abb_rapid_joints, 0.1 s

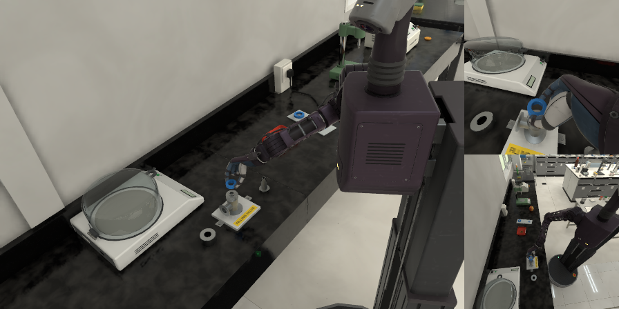R joints -3 53 -31 116 1 -47 108, 441 -222 137, 36 46 -81, 80 -60 0, 20, tips 13 16 104, 12 61 105, 5 37 56, -8 35 49, -18 35 45. Torso joints 840. Base. Camera 181 689 970, 21 -77 -60, -98 -18 -10
MoveAbsJ [-2.5,52.8,-31.0,116.0,1.0,-47.4,107.6], vmax, fine, tool0;
g_MoveTo 20.0;
Set_thumb [13.1,16.3,104.1];
Set_index [12.5,61.0,105.0];
Set_middle [5.4,36.8,55.7];
Set_ring [-8.1,35.1,49.3];
Set_little [-17.8,34.5,44.7];
Set_torso [840.3];
Set_base [0.0,0.0,0.0];

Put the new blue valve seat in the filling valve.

MoveAbsJ [-2.4,52.0,-31.2,114.9,0.5,-46.8,107.4], vmax, fine, tool0;
g_MoveTo 5.2;
Set_thumb [13.2,21.8,103.2];
Set_index [13.7,56.4,104.3];
Set_middle [5.4,36.8,55.8];
Set_ring [-8.2,35.1,49.3];
Set_little [-18.3,34.6,44.1];
Set_base [0.0,0.1,0.0];
